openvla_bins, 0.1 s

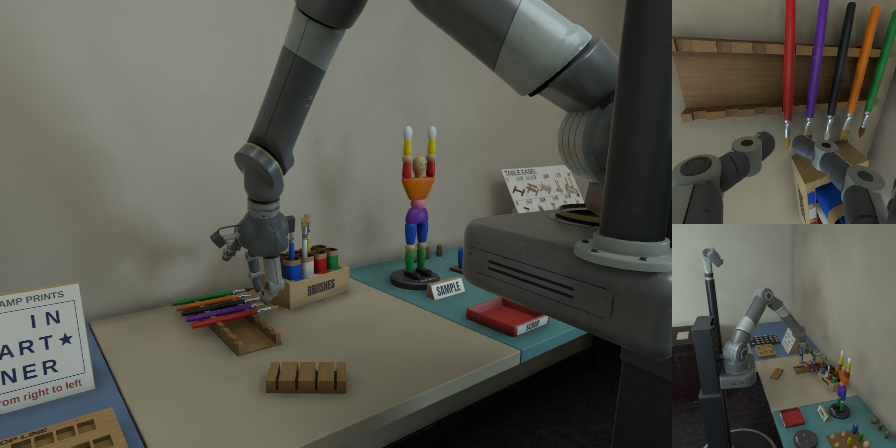R -151 129 970, -9 87 48, -52 -45 73, 17, tips 0 -22 176, 30 124 158, 0 19 178, -30 124 157. Base. Camera 403, 0 -98 -20

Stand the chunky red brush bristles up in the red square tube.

127 131 131 128 126 128 28 128 128 128 128 128 128 128 128 128 128 128 128 128 128 128
